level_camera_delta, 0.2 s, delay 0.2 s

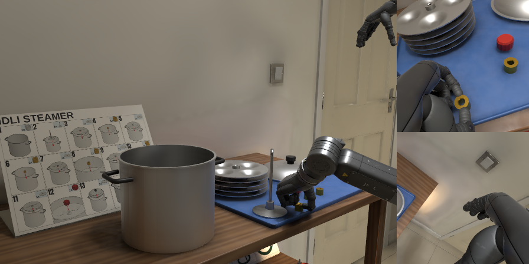R 600 -56 1363, 0 100 0, -64 0 77, 96, tips 15 -12 123, 21 106 124, 4 106 125, -13 107 122, -28 104 102. L 273 394 1001, 25 94 24, 70 0 -71, 8, tips 17 -31 106, 18 -63 107, 6 -44 68, -9 -40 60, -21 -39 55. Base. Camera 403, 0 18 98, 100 0 0

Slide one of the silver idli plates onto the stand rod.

R500500500 L510479508500508501492t502492497i502508497m500499496r499499497l500499498 B500500500
